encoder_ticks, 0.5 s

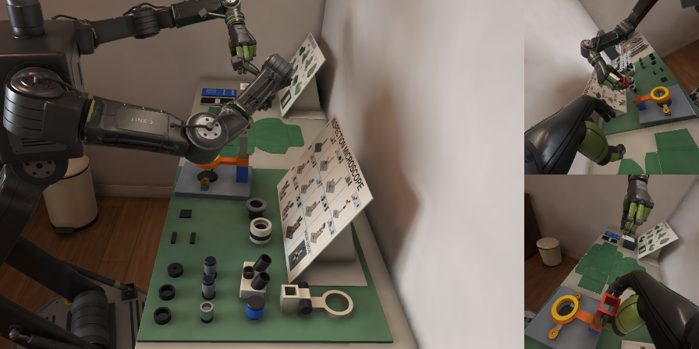R joints 73 7 -55 60 89 -81 -19, 530 59 249, -32 10 -94, 33 94 -1, 31, tips 15 23 124, 24 69 126, 6 69 125, -10 42 56, -22 42 51. L joints 87 44 -70 50 123 -92 -75, 569 291 313, 1 -18 -98, -9 98 -18, 51, tips 15 -14 124, 24 -80 125, 6 -80 125, -10 -41 66, -21 -39 59. Torso joints 436. Base. Camera 209 -1028 778, 28 79 -54, 95 -30 6
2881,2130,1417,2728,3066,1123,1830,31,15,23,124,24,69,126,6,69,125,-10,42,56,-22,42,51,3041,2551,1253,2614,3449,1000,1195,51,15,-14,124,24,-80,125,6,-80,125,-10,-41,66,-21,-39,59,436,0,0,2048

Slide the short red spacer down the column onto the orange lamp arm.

2867,2134,1418,2735,3065,1133,1825,16,17,46,118,22,56,122,6,59,121,-10,43,55,-21,41,51,3041,2551,1253,2614,3449,1000,1194,51,15,-14,124,24,-80,125,6,-79,125,-10,-41,66,-21,-39,59,436,0,0,2048
